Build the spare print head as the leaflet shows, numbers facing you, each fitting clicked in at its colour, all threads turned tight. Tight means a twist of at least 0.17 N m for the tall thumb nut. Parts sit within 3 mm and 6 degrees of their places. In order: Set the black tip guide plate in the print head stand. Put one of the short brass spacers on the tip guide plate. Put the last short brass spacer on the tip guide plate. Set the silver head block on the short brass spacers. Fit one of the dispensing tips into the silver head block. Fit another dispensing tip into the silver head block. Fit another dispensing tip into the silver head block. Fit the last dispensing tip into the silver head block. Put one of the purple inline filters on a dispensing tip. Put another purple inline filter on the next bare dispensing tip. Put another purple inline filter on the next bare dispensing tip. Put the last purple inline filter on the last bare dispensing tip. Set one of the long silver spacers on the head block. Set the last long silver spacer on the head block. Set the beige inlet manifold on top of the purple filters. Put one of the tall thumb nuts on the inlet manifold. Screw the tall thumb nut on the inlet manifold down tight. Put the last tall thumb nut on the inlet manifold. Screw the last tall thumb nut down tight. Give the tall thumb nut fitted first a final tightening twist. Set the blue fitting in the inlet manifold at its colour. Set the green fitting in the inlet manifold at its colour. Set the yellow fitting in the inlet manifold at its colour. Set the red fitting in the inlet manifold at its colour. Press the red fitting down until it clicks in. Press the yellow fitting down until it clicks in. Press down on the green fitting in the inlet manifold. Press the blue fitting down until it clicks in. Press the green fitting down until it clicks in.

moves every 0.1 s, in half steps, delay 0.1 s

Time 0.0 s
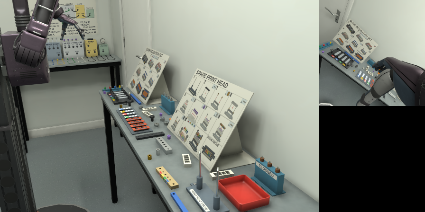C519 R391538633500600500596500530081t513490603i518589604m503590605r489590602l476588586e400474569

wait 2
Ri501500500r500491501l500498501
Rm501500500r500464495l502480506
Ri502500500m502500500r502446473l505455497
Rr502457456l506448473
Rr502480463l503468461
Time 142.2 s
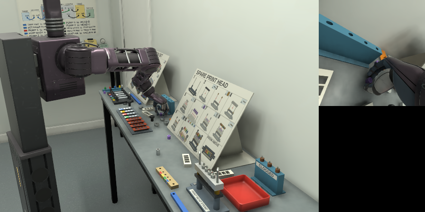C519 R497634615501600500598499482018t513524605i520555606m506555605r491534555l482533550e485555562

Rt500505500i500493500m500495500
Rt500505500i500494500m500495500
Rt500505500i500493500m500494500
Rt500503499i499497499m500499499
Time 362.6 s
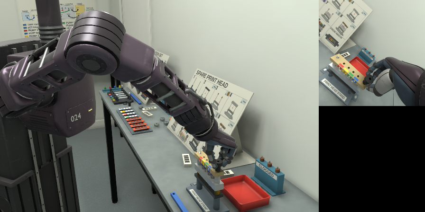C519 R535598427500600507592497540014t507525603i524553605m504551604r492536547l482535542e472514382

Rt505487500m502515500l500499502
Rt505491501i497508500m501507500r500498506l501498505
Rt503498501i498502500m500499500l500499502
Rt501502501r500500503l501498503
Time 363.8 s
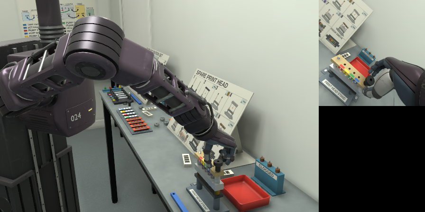C519 R535598428500600507592497540037t513515604i520564605m505564605r492534555l482532549e472516380

R499498501e498512489
R500486503e494512484
R500470503e489506483
R497462506500498500500e487500482
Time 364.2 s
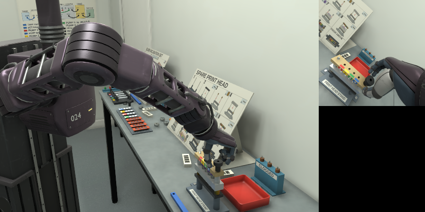C519 R535598428500600507592497540037t513515604i520564605m505564605r492534555l482532550e471519377

R491464511499496501500e488494490
R484476518497490500500e492490497
R478484523496484498500
R478490526496482498500
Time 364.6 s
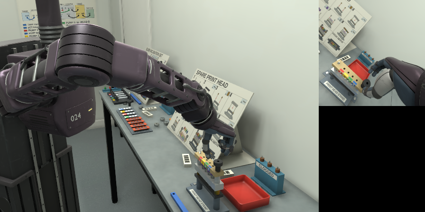C519 R533592429499600506590498543037t513515604i520564605m505564605r492534555l482532550e469518375

R476494524496484498500
R484498518497488500500
hold
hold
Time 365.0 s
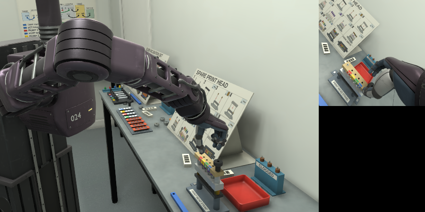C519 R529590433500600504585498552037t513515604i520564605m505564605r492534555l482532550e469516375

hold
B499501501
B497505507
R498498504 B494512516
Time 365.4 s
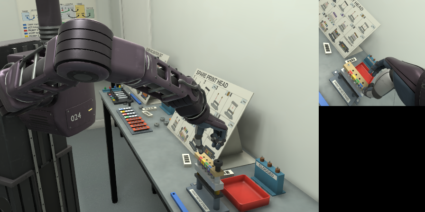C519 R529590433499600504585498553037t513515604i520564605m505564605r492534555l482532550e469516376

B490519526
B486525535
B481532545
B478537552
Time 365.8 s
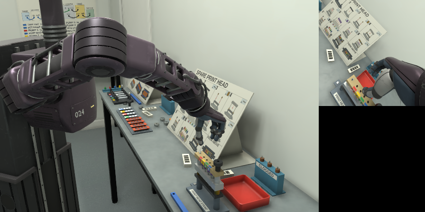C519 R531590449499600504581498559037t513515604i520564605m505564605r492534555l482532550e475516388

B475543560
B472546565
B469550572
B467553577
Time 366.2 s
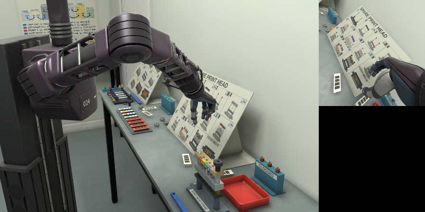C519 R529590490498600504570498572037t513515604i520564605m505564605r492534555l482532550e484516420

B466555579
B464556580
B463558583
B464558583
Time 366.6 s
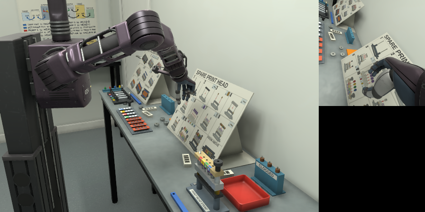C519 R516590543498600503551499586037t513515604i520564605m505564605r492534555l482532550e489516464

B465557581
B466554578
B467552575
B470548569
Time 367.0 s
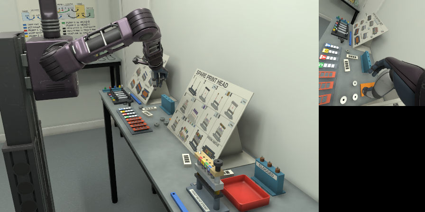C519 R490590594497600502529499596037t513515604i520564605m505564605r492534555l482532550e482516510

B473545564
B476540557
B479535550
B483529542
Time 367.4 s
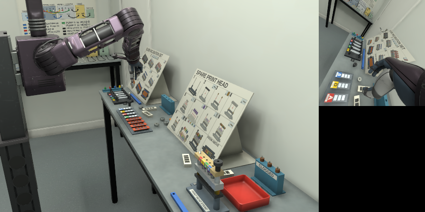C519 R460590628497600502510499600037t513515604i520564605m505564605r492534555l482532550e469516545

B487523533
B491517523
B495510513
hold
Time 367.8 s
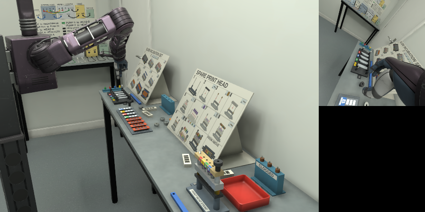C519 R442590644497600501499499600037t513515604i520564605m505564605r492534555l482532550e459516562

hold
hold
hold
hold
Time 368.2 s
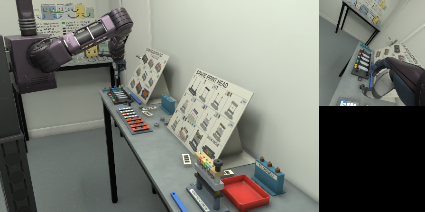C519 R441590644496600502499498600037t513515604i520564605m505564605r492534555l482532550e459516563

R505520512499498499500
R515542522499494499500
R525570534499490499500
R534584540500488497500
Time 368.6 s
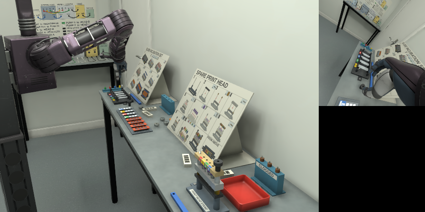C519 R443595647497600501496499600037t513515604i520564605m505564605r492534555l482532550e460523567

R536592543499486496500
R534590543500484494500
R527582535500486494500
R521570526500490497500
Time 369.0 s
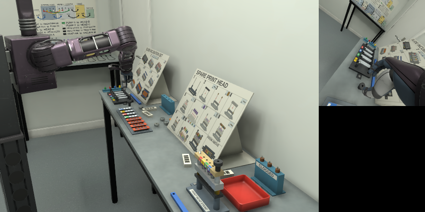C519 R449611654499600500488500599037t513515604i520564605m505564605r492534555l482532550e461537572

R512552516
R505538509
R500520503
R499508501
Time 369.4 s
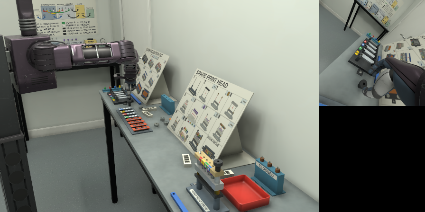C519 R452622658499600500483500599037t513515604i520564605m505564605r492534555l482532550e460549576

hold
hold
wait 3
R499498499
hold
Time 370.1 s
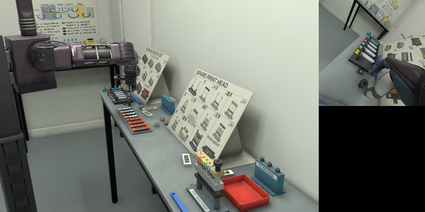C519 R452623658500600500483500599037t513515604i520564605m505564605r492534555l482532550e460550576

hold
hold
R497516500
R497532500500500497500
R497538500
